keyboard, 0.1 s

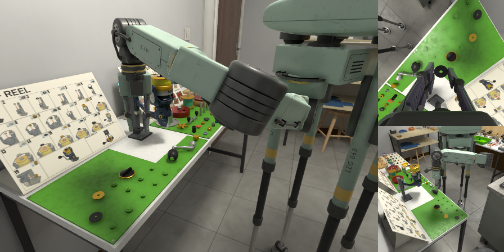R -147 258 594, -1 100 0, -95 -1 -32, 30. Base. Camera 431, 0 41 91, 100 -1 0

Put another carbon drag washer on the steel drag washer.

> d5 r17 w15 x5
